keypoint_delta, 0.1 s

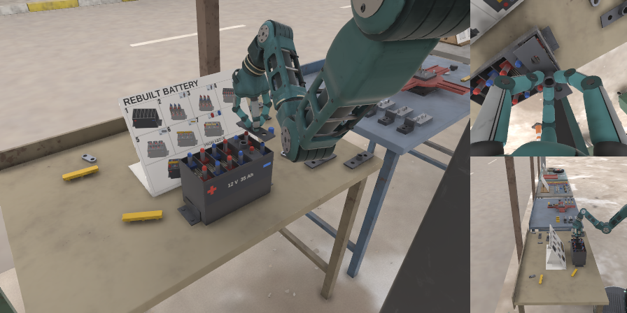R 57 445 795, 12 99 -2, 90 -12 -41, 16, tips 0 -16 151, 15 9 151, -13 7 152. Base. Camera 664, 0 57 82, 100 -1 0

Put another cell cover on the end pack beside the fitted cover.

R500507498512498496484502507t501524486i467478471m527489482 B500500500
